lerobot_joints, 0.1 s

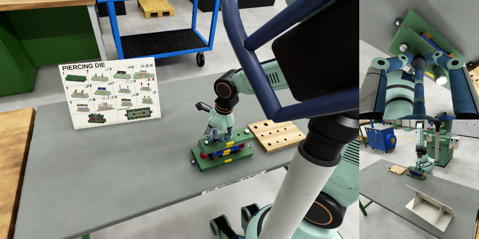R joints -26 -5 125 -6 50 112, 292 142 147, 1 0 -100, 14 -99 0, 23, tips 0 -20 147, 17 9 146, -16 9 146. Torso joints 175. Base. Camera -116 460 759, 64 -25 -73, -34 -94 3
{"j1.pos": -26.1, "j2.pos": -5.3, "j3.pos": 125.2, "j4.pos": -6.2, "j5.pos": 50.1, "j6.pos": 111.8, "grip.pos": 16, "thumb_x.pos": 0.0, "thumb_y.pos": -20.2, "thumb_z.pos": 146.5, "index_x.pos": 17.1, "index_y.pos": 9.0, "index_z.pos": 146.0, "middle_x.pos": -16.2, "middle_y.pos": 9.4, "middle_z.pos": 146.1, "t1.pos": 174.6, "forward.pos": 0.0, "left.pos": 0.0, "turn_left.pos": 0.0}

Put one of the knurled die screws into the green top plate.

{"j1.pos": -25.7, "j2.pos": -5.5, "j3.pos": 125.4, "j4.pos": -5.6, "j5.pos": 49.8, "j6.pos": 140.1, "grip.pos": 5, "thumb_x.pos": 0.0, "thumb_y.pos": -12.2, "thumb_z.pos": 143.1, "index_x.pos": 5.6, "index_y.pos": 4.0, "index_z.pos": 140.4, "middle_x.pos": -7.7, "middle_y.pos": 2.2, "middle_z.pos": 141.8, "t1.pos": 174.6, "forward.pos": 0.0, "left.pos": 0.0, "turn_left.pos": 0.0}
